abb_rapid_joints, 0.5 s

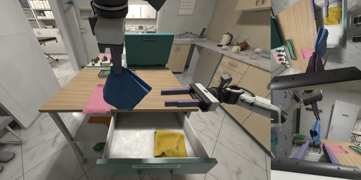R joints 74 62 -82 90 -8 62 -95, 481 -125 1003, 0 100 -5, 100 0 0, 60. L joints 149 14 -114 90 -59 80 -24, 479 57 1128, 44 7 -90, -90 -1 -44, 4. Torso joints 271. Base. Head 0 34. Camera 158 0 1259, 83 0 -56, 0 -100 0
T_ROB_R: MoveAbsJ [73.8,61.9,-81.9,90.1,-7.8,61.6,-95.4], vmax, fine, tool0;
T_ROB_R: g_MoveTo 60.4;
T_ROB_L: MoveAbsJ [148.6,14.1,-114.4,90.1,-59.2,80.5,-23.9], vmax, fine, tool0;
T_ROB_L: g_MoveTo 3.7;
Set_torso [271.0];
Set_base [0.0,0.0,0.0];
Set_head [-0.1,34.1];

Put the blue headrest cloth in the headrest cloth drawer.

T_ROB_R: MoveAbsJ [95.4,66.3,-87.4,102.3,-28.5,56.1,-65.1], vmax, fine, tool0;
T_ROB_R: g_MoveTo 66.3;
T_ROB_L: MoveAbsJ [148.7,14.1,-114.3,90.0,-59.2,80.6,-24.0], vmax, fine, tool0;
T_ROB_L: g_MoveTo 0.5;
Set_base [0.2,0.0,0.0];
Set_head [-0.1,34.2];
